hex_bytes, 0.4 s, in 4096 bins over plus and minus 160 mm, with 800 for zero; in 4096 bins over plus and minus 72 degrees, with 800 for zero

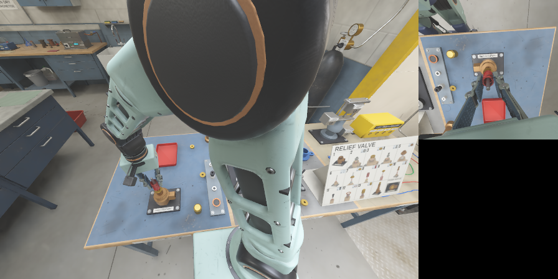R -215 511 261, 0 100 0, -95 0 -32, 27. Base. Camera 1576, 0 72 70, 100 0 0

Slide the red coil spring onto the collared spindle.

7FE7F78BA800800800E2B800800800
